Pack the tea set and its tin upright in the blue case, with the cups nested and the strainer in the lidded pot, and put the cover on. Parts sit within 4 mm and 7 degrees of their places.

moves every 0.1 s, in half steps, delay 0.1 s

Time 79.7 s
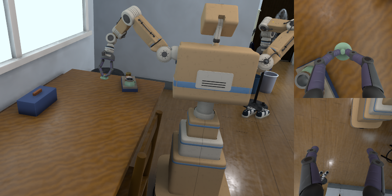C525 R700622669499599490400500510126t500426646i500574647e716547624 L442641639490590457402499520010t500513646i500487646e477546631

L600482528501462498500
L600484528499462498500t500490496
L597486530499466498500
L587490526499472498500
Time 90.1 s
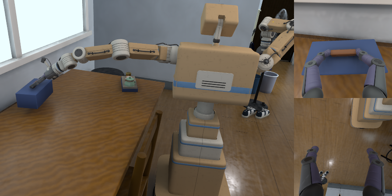C525 R700622668499600490400500510126t500426646i500574647e716547624 L354631564419558497497500600063t500541646i500461646e467579573

L506470484500464500500
L509474483500464500500
L516476483500464500500
L521480485500464500500
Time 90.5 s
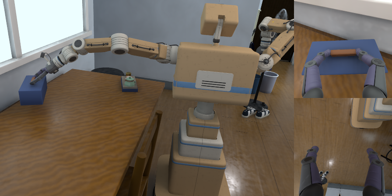C525 R700622668499600490400500510126t500426646i500574647e716547624 L356626560423559476470500595063t500541646i500461646e465574579

L525482486500462500500
L528486488500462500500
L532486488500462500500
L538486493500464500500
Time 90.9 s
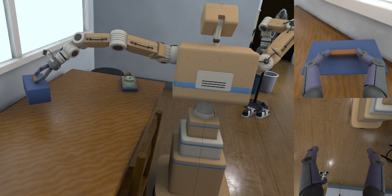C525 R700622668499600490400500510126t500426646i500574647e716547624 L361623557432558455444500583063t500541646i500461646e462572586

L543488496500464500500
L545488497500462500500
L548490498499462498500
L553492503499462498500
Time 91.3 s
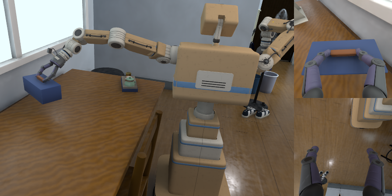C525 R700622668499600490400500510126t500426646i500574647e716547624 L370621556447558438424500565063t500541646i500461646e459572595

L556492506500464500500
L557490508500464500500
L558492512499464498500
L559496516499466498500e492518565
